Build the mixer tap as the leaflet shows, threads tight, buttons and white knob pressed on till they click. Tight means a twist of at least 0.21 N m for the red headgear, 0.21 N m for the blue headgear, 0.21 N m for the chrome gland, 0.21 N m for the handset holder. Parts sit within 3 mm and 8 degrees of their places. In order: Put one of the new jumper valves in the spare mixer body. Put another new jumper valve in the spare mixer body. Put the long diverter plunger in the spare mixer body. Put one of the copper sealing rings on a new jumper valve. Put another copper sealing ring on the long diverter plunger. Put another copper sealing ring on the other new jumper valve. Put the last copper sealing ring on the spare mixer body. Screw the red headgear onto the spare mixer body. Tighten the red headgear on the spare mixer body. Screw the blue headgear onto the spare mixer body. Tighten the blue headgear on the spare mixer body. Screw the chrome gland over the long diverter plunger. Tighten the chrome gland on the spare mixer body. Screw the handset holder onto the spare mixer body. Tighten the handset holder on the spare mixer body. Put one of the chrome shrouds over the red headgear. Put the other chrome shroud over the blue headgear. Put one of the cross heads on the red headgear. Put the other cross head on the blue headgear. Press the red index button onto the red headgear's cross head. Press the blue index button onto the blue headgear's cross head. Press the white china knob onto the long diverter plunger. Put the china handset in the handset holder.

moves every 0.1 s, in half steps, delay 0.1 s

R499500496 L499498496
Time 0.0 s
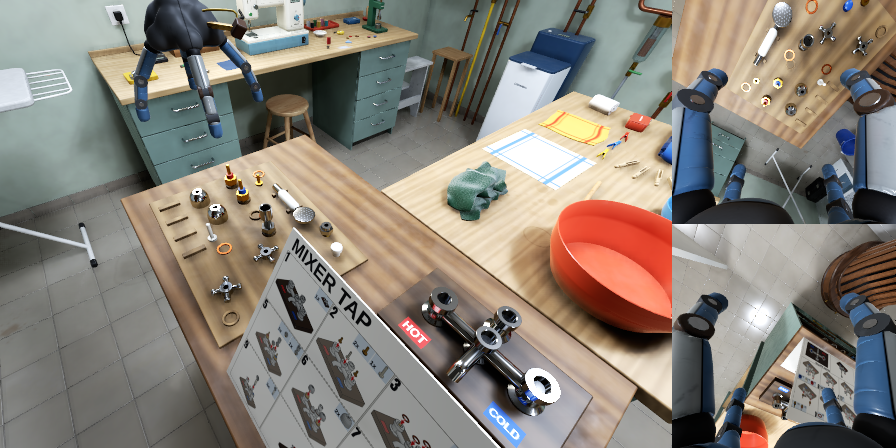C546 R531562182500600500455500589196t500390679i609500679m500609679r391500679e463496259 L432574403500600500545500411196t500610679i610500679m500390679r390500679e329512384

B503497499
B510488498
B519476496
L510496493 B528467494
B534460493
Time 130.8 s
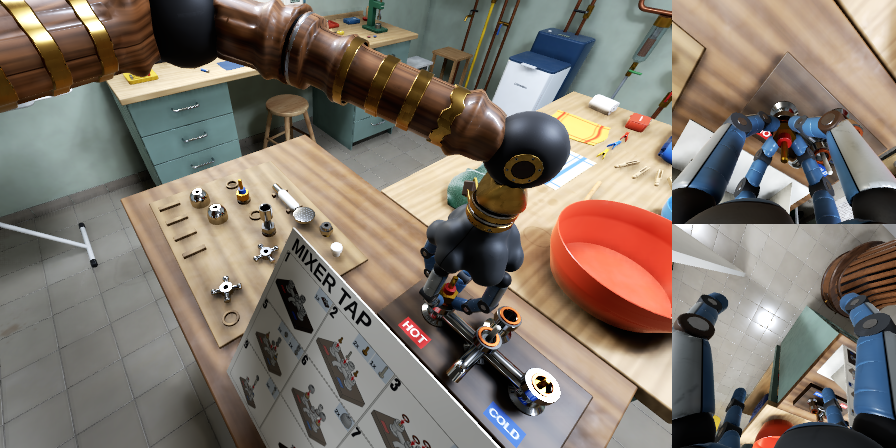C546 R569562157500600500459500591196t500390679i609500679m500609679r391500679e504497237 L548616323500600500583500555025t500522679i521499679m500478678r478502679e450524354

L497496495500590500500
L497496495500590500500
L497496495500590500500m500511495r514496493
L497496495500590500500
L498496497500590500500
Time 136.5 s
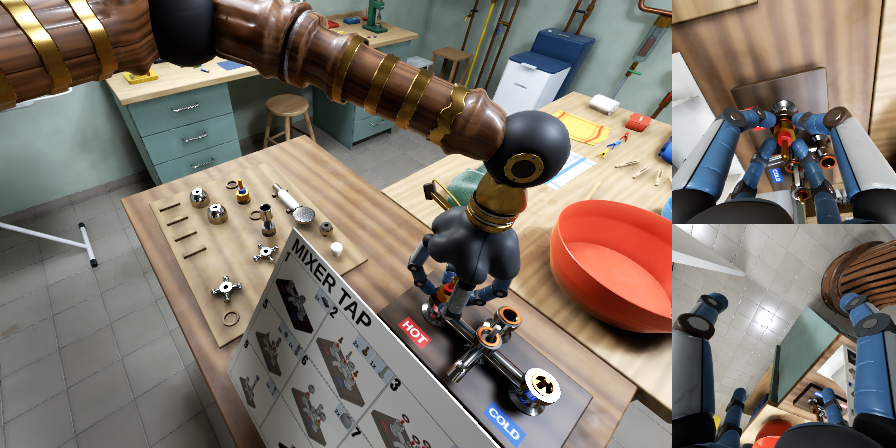C546 R569562157500600500459500591196t500390679i609500679m500609679r391500679e504497237 L548616323500600500525500597039t500529679i530500679m500470679r471500679e450524354

L498496497500408500500
L498498497500410500500
L499498498501410502500
L499498498501410502500
L498498497500416500500e505508497
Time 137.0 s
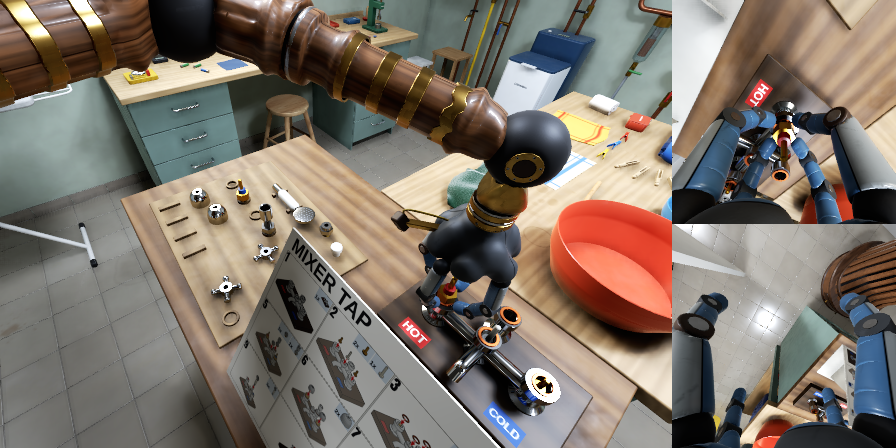C546 R569562157500600500459500591196t500390679i609500679m500609679r391500679e504497237 L548616323500600500448500585039t500529679i530500679m500470679r471500679e450522353

L498498497500448500500
hold
hold
hold
L499498498500502500500t500495500i496500500m500505500r506500500
L499498498500504500500
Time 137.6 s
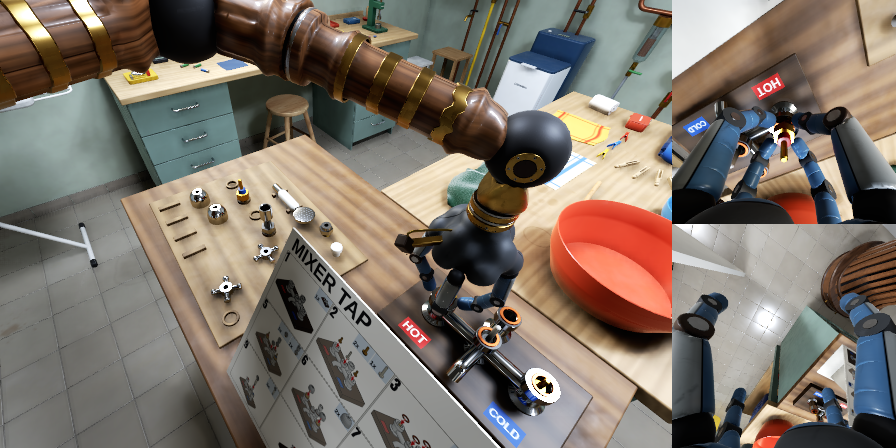C546 R569562157500600500459500591196t500390679i609500679m500609679r391500679e504497237 L548616323499600500418500558039t500529679i530500679m500470679r471500679e450523353

L498498497502508499500t500495500i495500500m500505500r506500500
L500496496502516499500t500495500i495500500m500505500r506500499
L498496497500544500500t500495500i495500500m500501500r501500499
L498498497500576500500t500500499i495500500
L498498497500590500500t500500499i495500500m500500499
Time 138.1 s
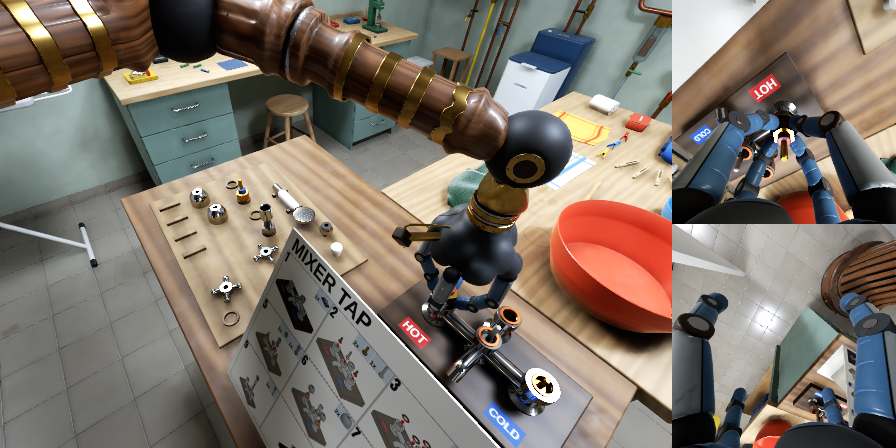C546 R569562157500600500459500591196t500390679i609500679m500609679r391500679e504497237 L548616323500600500426500567029t500523680i524500679m500475680r476500680e450523353

L500498496500590500500t500495498i497500498m501506498r506500498
L501498497500590500500t500490497i493500496m501511496r511499496
L501498497500590500500t500487495i489500493m500515493r515499493
L500498496500590500500t500488494i487500493m499515492r515500493
L497498495502590499500r514501493
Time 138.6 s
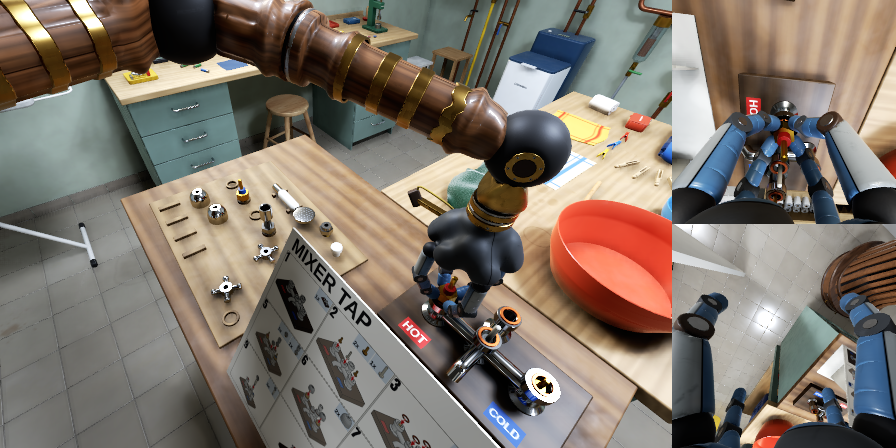C546 R569562157500600500459500591196t500390679i609500679m500609679r391500679e504497237 L548616323500600500511500599027t500522680i521500679m500476679r477500679e450523353

L497498495502590499500
L498498497500590500500
L498498497500592500500
L497498495500592500500
L497498495500590500500
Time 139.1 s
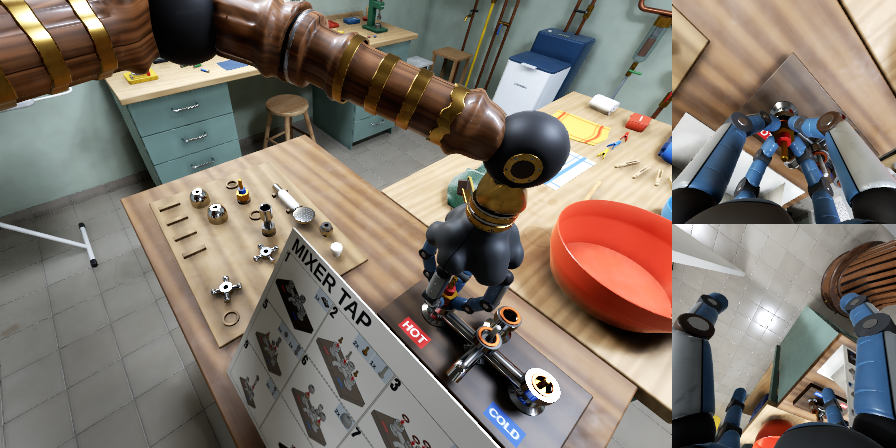C546 R569562157500600500459500591196t500390679i609500679m500609679r391500679e504497237 L548616323501600500584499555026t500522680i521501678m500476679r477500679e450523354

L497498495500590500500
L497498495501590502500
L497498495501590502500
L497498495500590500500e506512499
L495498496500590500500
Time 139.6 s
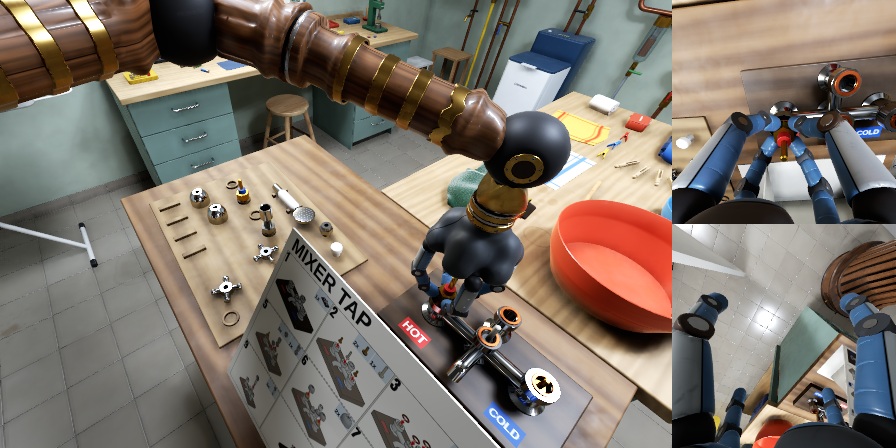C546 R569562157500600500459500591196t500390679i609500679m500609679r391500679e504497237 L548616323500600500595500470026t500522679i521501679m500476679r478500679e450524354

L495498496500590500500i488499493m498514493r513502493
L496498498500590500500
L496498498500590500500
L496498498503590501500
L496498498503592501500
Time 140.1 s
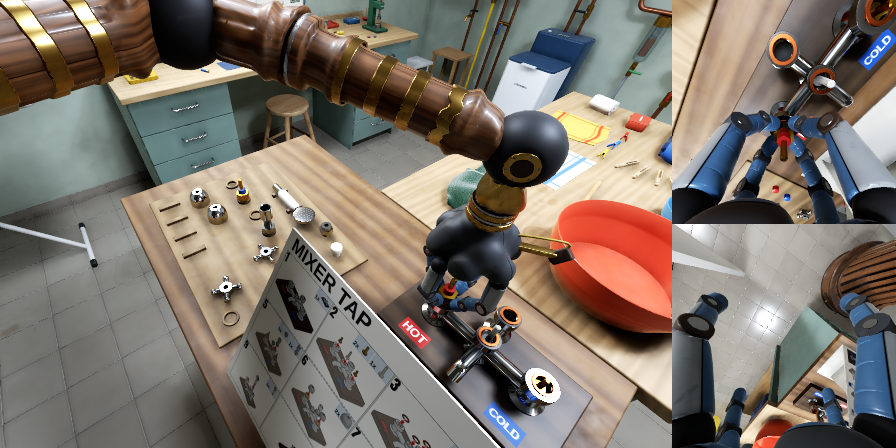C546 R569562157500600500459500591196t500390679i609500679m500609679r391500679e504497237 L548616323501600499538499407026t500522679i521501678m500476679r478500679e449525354

L496498498500592500500
L496498498500590500500i487499494m497514494r513503494
L497496499500590500500
L497496499501590502500
L497498499503590501500
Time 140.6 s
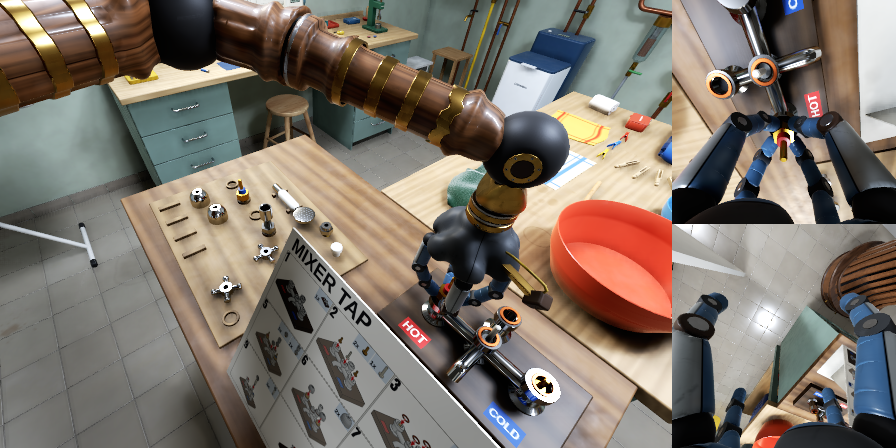C546 R569562157500600500459500591196t500390679i609500679m500609679r391500679e503497237 L548616323500600499452500412026t500522679i521500679m500476679r477500679e450525354

L497498499502590499500
L497498499500590500500
L497498499500590500500m499515492r514503493
L499498498500590500500
L499498498500584500500
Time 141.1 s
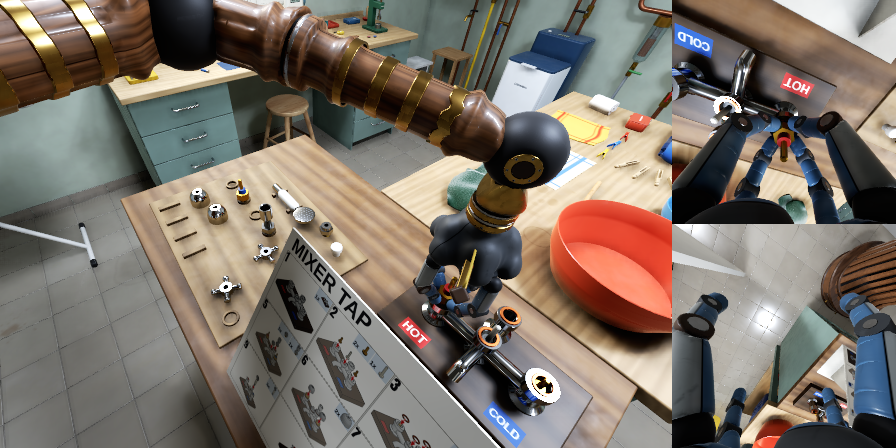C546 R569562157500600500459500591196t500390679i609500679m500609679r391500679e503497237 L548616323500600500402500481026t500522679i521500679m499476679r477500679e450525354

L499498498500550500500
L499498498500516500500
hold
hold
L499498498500496500500t500492496i491500495m499511495r510502495
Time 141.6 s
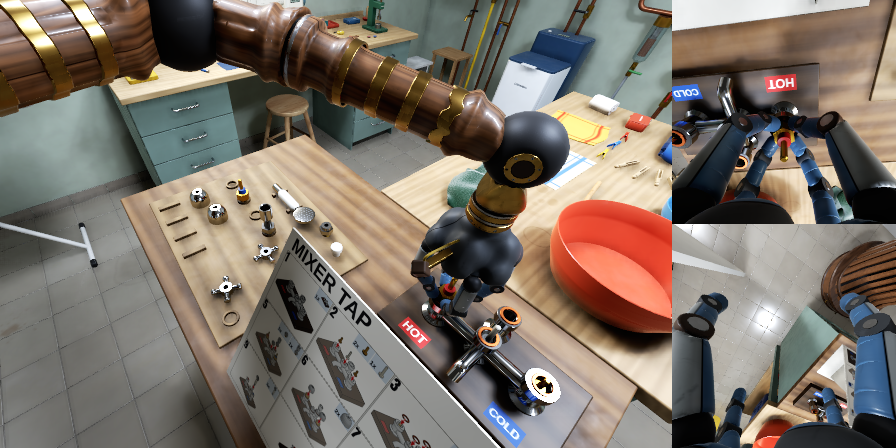C546 R569562157500600500459500591196t500390679i609500679m500609679r391500679e504497237 L548616323500600499402500522026t500522679i521500678m499476679r477500679e450525354

L499498498500488500500t500497499i497500499m500504499r504501499
L499498498500458500500t500501500i501500500m500499500r499500500
L499498498500424500500t500501500m499499500r499500500e507510496
L499498498500408500500t500502499i501499499m499498499r498501499
L498498497500406500500t500502500i502499500m500497500r498501500
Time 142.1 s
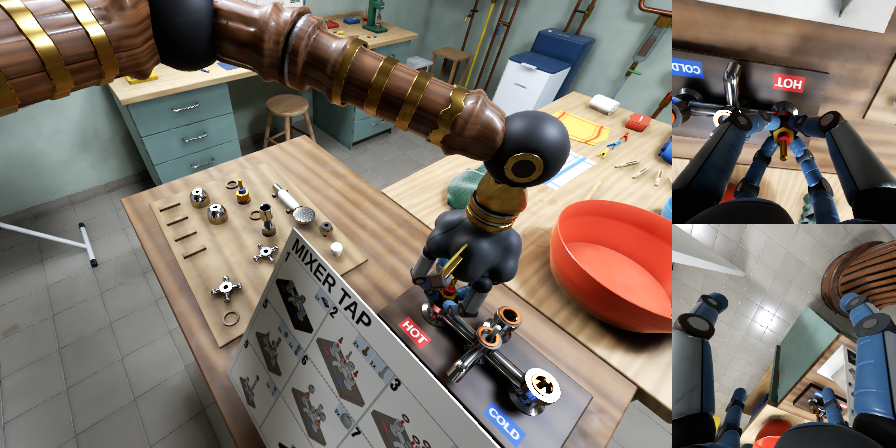C546 R569562157500600500459500591196t500390679i609500679m500609679r391500679e504497237 L548616323500600499401500489029t500523680i523501679m500475680r476499680e450525354

L498498497500408500500t500506500i505498500m500494500r494501500
L499498498500408500500t500505500i506498500m501497500r494501500
L499498498500406500500i505499499r497500499
L498496497500406500500i502500500
L498496497500408500500
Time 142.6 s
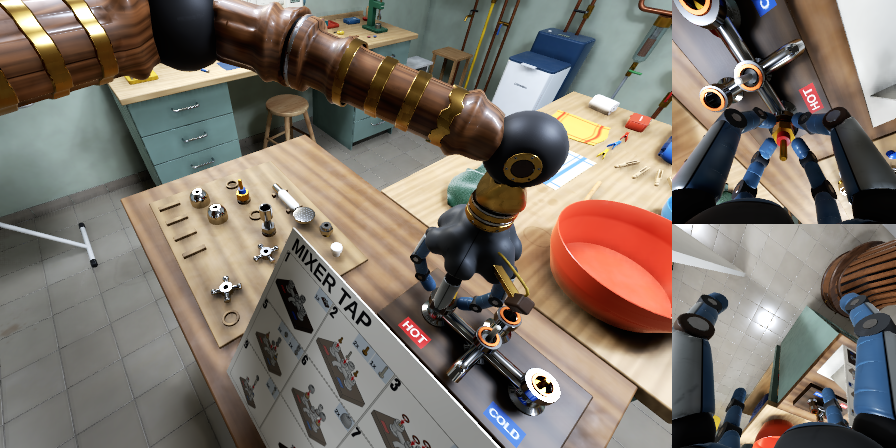C546 R569562157500600500459500591196t500390679i609500679m500609679r391500679e504497237 L548616323500600499448500415039t500529679i529500679m500470679r470500679e450525354

L499498498502408499500e507508496
L501498497502408499500
L500498496500408500500
L498498497500406500500
L498496497500406500500
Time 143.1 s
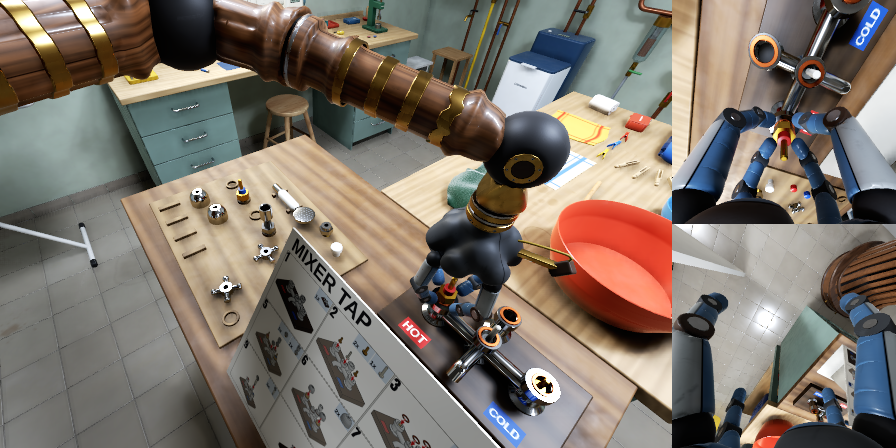C546 R569562157500600500459500591196t500390679i609500679m500609679r391500679e504497237 L548616323500600500526500404040t500530679i530500679m500471679r470500678e450525354

L498496497500408500500
L499498498500408500500
L499498498502408499500
L498496497502408499500
L498496497499408498500e506508499
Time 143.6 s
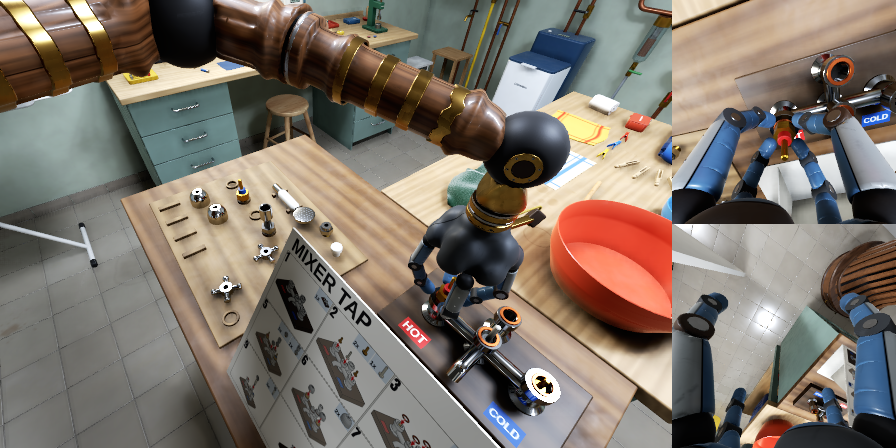C546 R569562157500600500459500591196t500390679i609500679m500609679r391500679e504497237 L548616323500600500595500470040t500530679i530500679m500471679r470500678e450524354

L498498497500406500500
L499498498500406500500
L501498497500408500500
L498498497500408500500
L498498497500408500500
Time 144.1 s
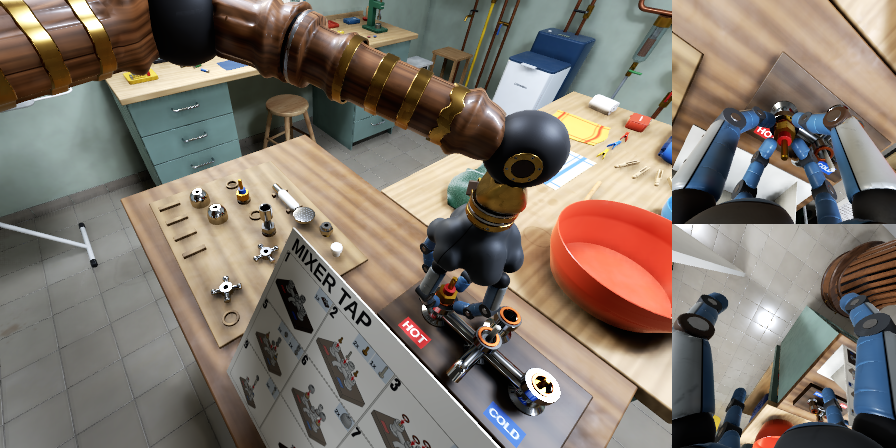C546 R569562157500600500459500591196t500390679i609500679m500609679r391500679e504497237 L548616323500600500582500557040t500530679i530500679m500471679r470500678e450524354

L498498497500408500500e508510498
L498498497500408500500
L499498498500406500500
L501496497500406500500
L500498496500408500500
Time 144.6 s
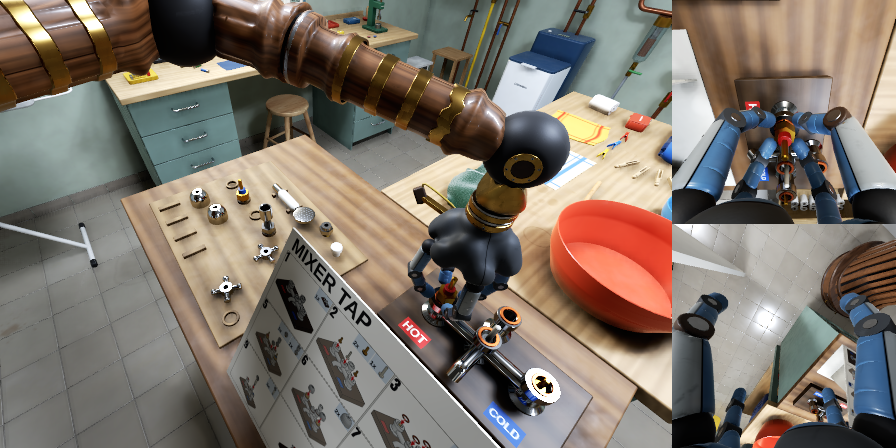C546 R569562157500600500459500591196t500390679i609500679m500609679r391500679e504497237 L548616323500600500505500600040t500530679i530500679m500471679r470500678e450524354

L498498497500408500500
L498498497500420500500
L499498498500456500500
hold
hold
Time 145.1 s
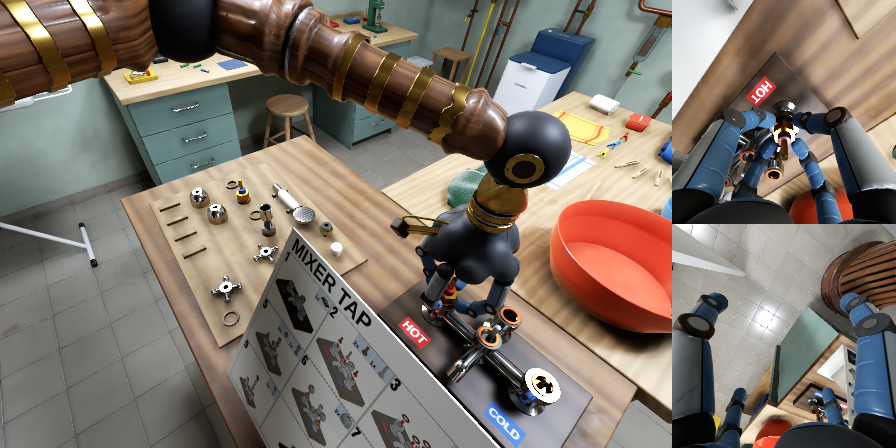C546 R569562157500600500459500591196t500390679i609500679m500609679r391500679e504497237 L548616323500600500437500577040t500530679i530500679m500471679r470500678e450523353

Lt500498500i498500500m500502500
L498498497500504500500t500494500i495500500m500506500r504500501
L498498497500508500500i495500500
L498498497500516500500t500494500i494500500m500506500r505500500
L499496498500546500500t500499500i494500500m500503500r506500500
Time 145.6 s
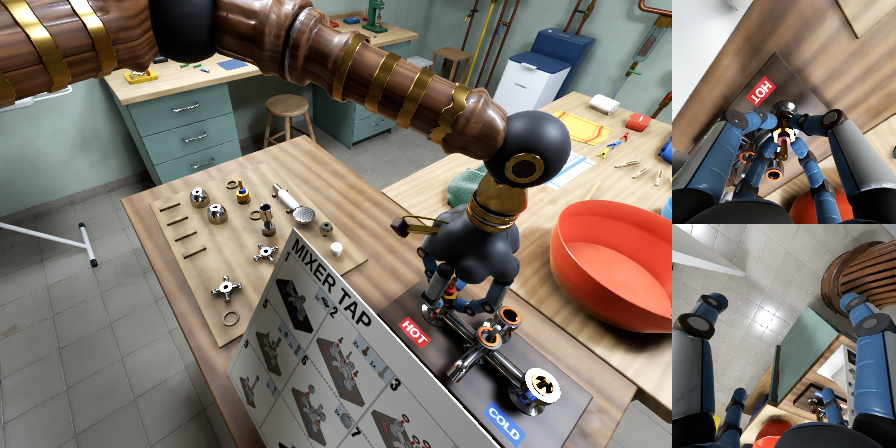C546 R569562157500600500459500591196t500390679i609500679m500609679r391500679e504497237 L548616323500600500439500579031t500525679i526500679m500475679r473500679e450523353

L499498498500578500500t500499499i494500500m500501499r506500500
L498498497500592500500i497500500r506500500
L498498497502594499500t500494498i494500497m501508497r505500497
L499498498502592499500t500486494i483501490m501520491r517499490
L498498497500592500500t500479489i472501482m501530483r528499482
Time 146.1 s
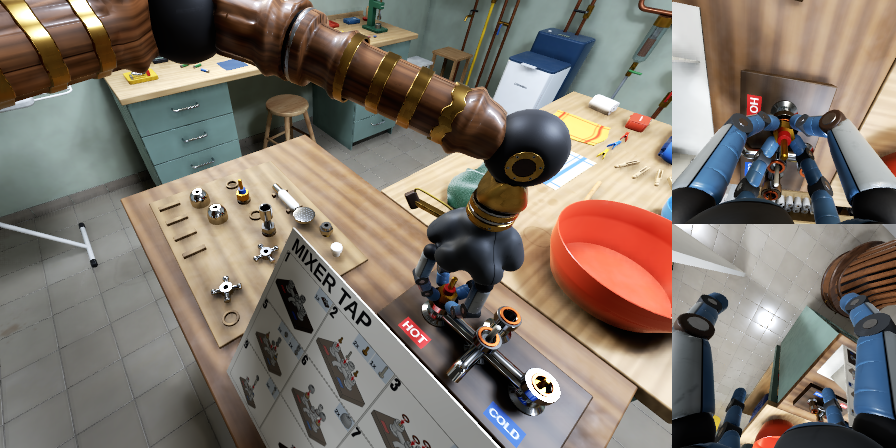C546 R569562157500600500459500591196t500390679i609500679m500609679r391500679e504497237 L548616323500600500505500600030t500524680i522499680m499475680r477501680e450523354

L500498496500594500500t500476486i468501479m501534479r532499479
L500498496500594500500e508512498
L498496497500592500500i469500480
L498496497500592500500
L498496497502594499500
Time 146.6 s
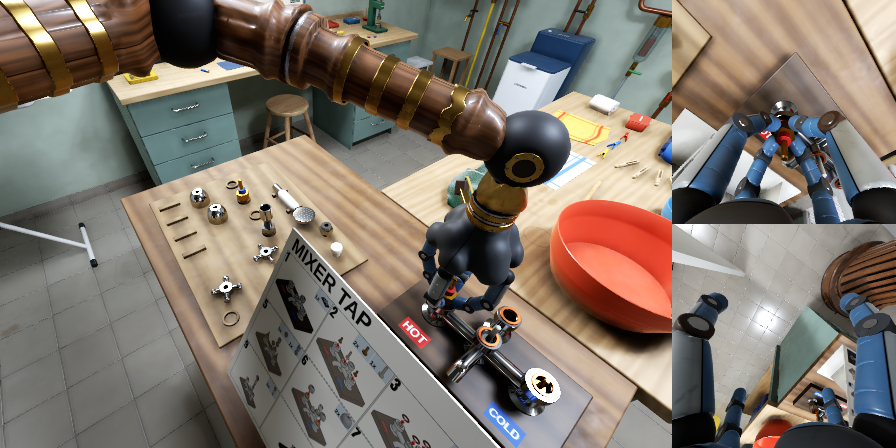C546 R569562157500600500459500591196t500390679i609500679m500609679r391500679e504497237 L548616323500600500581500558026t500523679i520501679m500477679r478500679e450524354

L498496497502594499500
L498496497500594500500
L498496497500592500500
L498496497500592500500
L498496497500584500500
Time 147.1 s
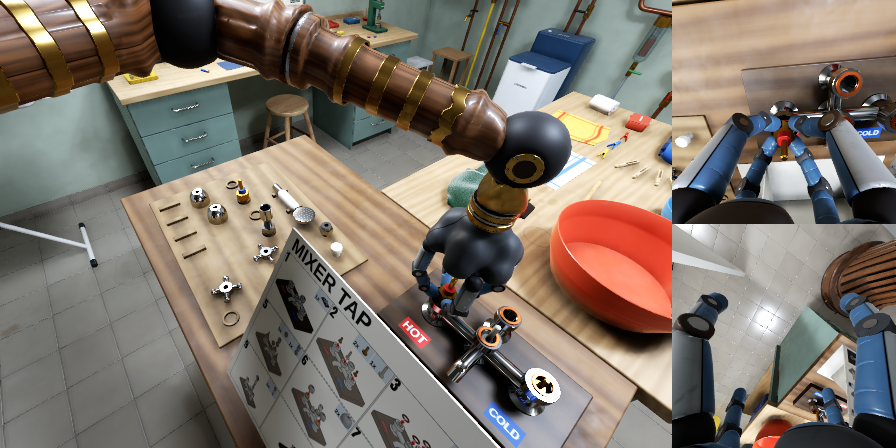C546 R569562157500600500459500591196t500390679i609500679m500609679r391500679e504497237 L548616323500600500596500471026t500523679i520501679m500477679r478500679e450524354

L498496497500570500500
L498496497500562500500i469498480m499532480r530501480
L498496497500558500500
L498496497500558500500
L496496498500558500500
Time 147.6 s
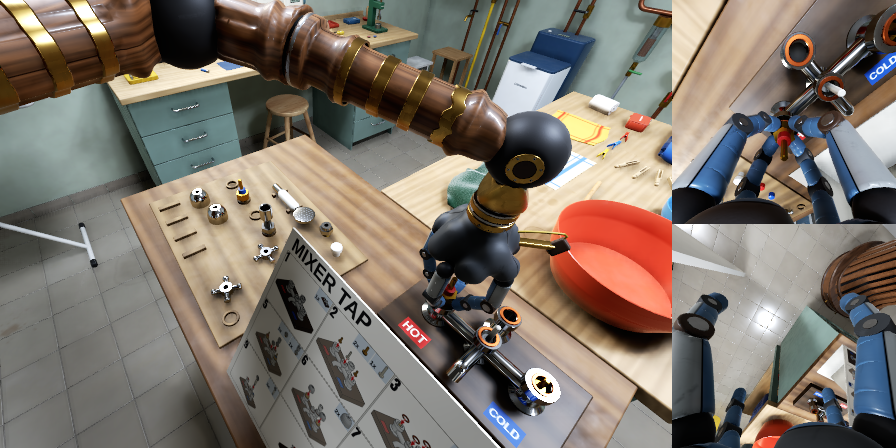C546 R569562157500600500459500591196t500390679i609500679m500609679r391500679e504497237 L548616323500600500560500420026t500523679i520500679m500477679r478500679e450524354

L496496498500558500500
L496496498500558500500
L496496498500558500500
L496496498500560500500
L496496498501560502500i470502480m503532479r531498479
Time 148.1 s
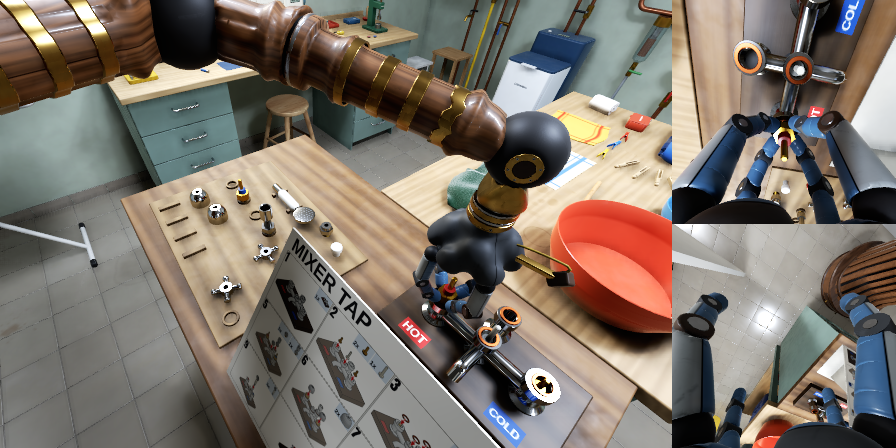C546 R569562157500600500459500591196t500390679i609500679m500609679r391500679e504497237 L548616323500600500508500400026t500523679i520498679m498477679r478502679e450525354

L496496498501558502500
L496496498500558500500t500479487i470507480m507532480r530493480e505514497
L497494499500560500500i470510481m509531481r529490481
L497494499500560500500i471513481m512531481r529487481
L497494499500558500500i471515480r529486481
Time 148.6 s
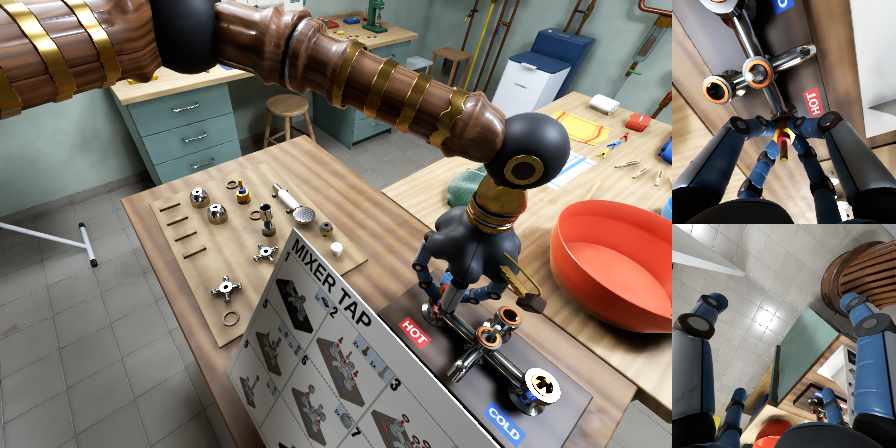C546 R569562157500600500459500591196t500390679i609500679m500609679r391500679e503497237 L548617323500600500447500415023t500520678i519492678m493478678r480507677e450526354

L497494499500548500500i471518480m514530481r528483481
L498498497500500500500i471521480m516529481r527480481
Lt499480488i471524481m519529482r527477482
Lt499480488i471526480r527476481
hold
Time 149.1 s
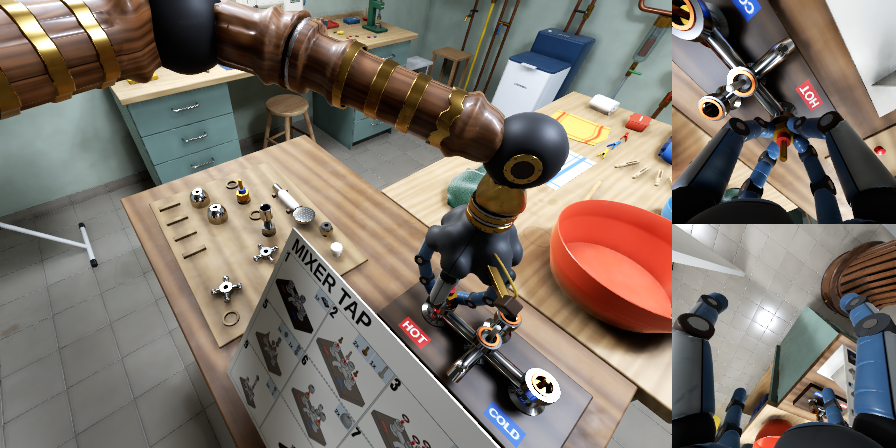C546 R569562157500600500459500591196t500390679i609500679m500609679r391500679e503497237 L548617323500600499431499428021t500520678i519489677m492480678r482510677e450526354

Lt499480488m519529481r526475481
Lt499481488i470523479m517529481r526478482
L498498497500502500500t499490495i485513492m506515492r513489493
L498498497500500500500t500501500i499500500m499500500r500501500
L498498497500498500500i501500500m500499500r499500500
L498498497500498500500t500501500i502501500m501499500r499500500
L499490498500498500500t500502500i502501500m501499500r498499500
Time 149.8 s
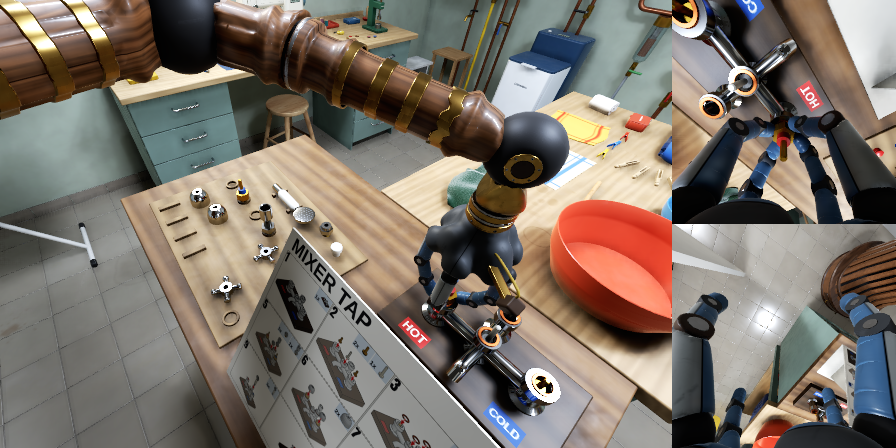C546 R569562157500600500459500591196t500390679i609500679m500609679r391500679e504497237 L548617323500600499432500426025t500522678i520488678m491477679r480510678e450526354

L499474498t500503500i503501500m501498500r497499500
L498452497502496499500t500508500i510505500m505492500r490495500
L498434497502492499500i509508501m506493500r491493501
L487424505500480500500i507508501m506494500r493493501
L470420520498462501500i503505501r497495501
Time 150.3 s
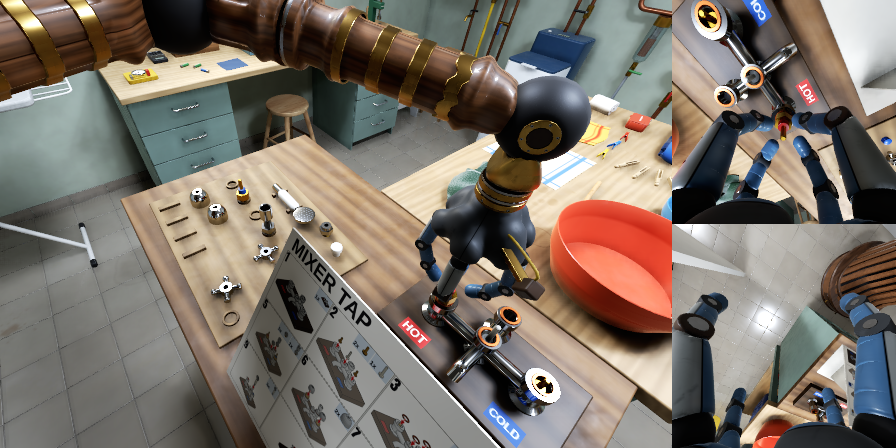C546 R569562157500600500459500591196t500390679i609500679m500609679r391500679e504497237 L548605323501600500437500422040t500530679i530495678m497470679r471504678e449521354

L450432537498454501500i501503500m502499500
L430458551501452502500
L418480558501452502500
L417496561498452501500i500501500
L417506561498452501500
